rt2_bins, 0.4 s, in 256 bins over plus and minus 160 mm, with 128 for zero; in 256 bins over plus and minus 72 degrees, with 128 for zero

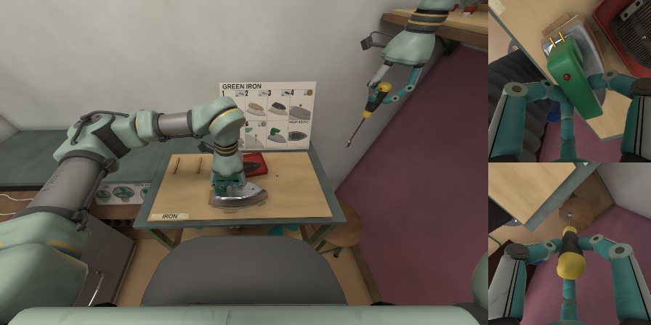R 559 -389 335, 0 0 -100, 34 -94 0, 25, tips 0 -19 145, 19 10 146, -18 10 146. L 406 44 120, -3 1 -100, 100 -2 -3, 19, tips 0 33 134, 7 -7 128, -6 -7 129. Base. Camera 106 -2 558, 67 0 -75, 0 -100 0

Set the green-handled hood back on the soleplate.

0 128 128 128 128 128 128 237 128 128 128 128 128 128 128 128 128 128 128 126 128 128 128 248 128 128 128 129 128 128 127 128 128 128 128 128
